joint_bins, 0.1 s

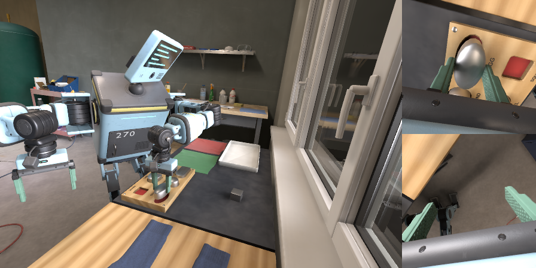R joints 130 75 -88 121 -85 96 -134, 429 -367 123, 0 0 -100, 0 -100 0, 110. L joints 129 6 -99 87 94 -83 25, 503 -33 63, 1 2 -100, -82 -58 -2, 44. Torso joints 292. Base. Camera 1093 -316 488, -76 58 -30, 59 80 7

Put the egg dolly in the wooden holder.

128 128 128 128 128 128 128 255 127 128 127 128 127 129 128 78 128 128 128 128
